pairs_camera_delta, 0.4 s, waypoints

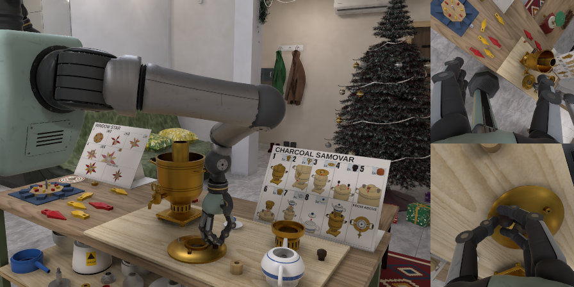R 6 283 1101, -1 99 17, -93 6 -37, 20, tips 0 -14 143, 23 0 141, 0 24 148, -23 1 141. L -560 -236 1237, 28 83 48, 96 -28 -6, 126, tips 0 76 145, 23 -74 147, 0 -74 147, -23 -74 147. Base. Camera 536, 1 -98 -19

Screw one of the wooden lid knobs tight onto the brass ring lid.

R: position x=-1 y=+2 z=-6 rotation rx=-0.3 ry=+48.0 rz=+7.9 grip=-15 thumb thumb_x=+0 thumb_y=+20 thumb_z=-11 index index_x=+0 index_y=+0 index_z=+0 middle middle_x=+0 middle_y=-30 middle_z=-11 ring ring_x=+0 ring_y=+0 ring_z=+0 | L: position x=+0 y=+0 z=+0 | base forward=+0 left=+0 turn_left=+0.0
